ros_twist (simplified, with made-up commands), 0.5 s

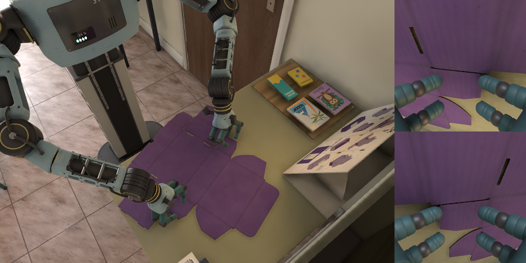R 571 -63 4, 23 34 -91, -38 89 24, 38, tips 19 -27 112, 19 27 112, -19 27 112, -19 -27 112. L 481 218 4, 39 -14 -91, -21 95 -24, 39, tips 19 27 112, 19 -27 112, -19 -27 112, -19 27 112. Base. Camera 901 -170 938, -47 29 -83, 59 81 -5

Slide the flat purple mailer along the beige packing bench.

right_twist: {linear: {x: -0.062, y: -0.104, z: 0.001}, angular: {x: 0.00, y: 0.01, z: -0.21}}
right_gripper: {position: 0.038}
right_thumb: {thumb_x: 0.000, thumb_y: 0.000, thumb_z: 0.000}
right_index: {index_x: 0.000, index_y: 0.000, index_z: 0.000}
right_middle: {middle_x: 0.000, middle_y: 0.000, middle_z: 0.000}
right_ring: {ring_x: 0.000, ring_y: 0.000, ring_z: 0.000}
left_twist: {linear: {x: -0.004, y: -0.089, z: 0.000}, angular: {x: -0.01, y: 0.01, z: -0.20}}
left_gripper: {position: 0.039}
left_thumb: {thumb_x: 0.000, thumb_y: 0.000, thumb_z: 0.000}
left_index: {index_x: 0.000, index_y: 0.000, index_z: 0.000}
left_middle: {middle_x: 0.000, middle_y: 0.000, middle_z: 0.000}
left_ring: {ring_x: 0.000, ring_y: 0.000, ring_z: 0.000}
cmd_vel: {linear: {x: 0.000, y: 0.000}, angular: {z: 0.000}}
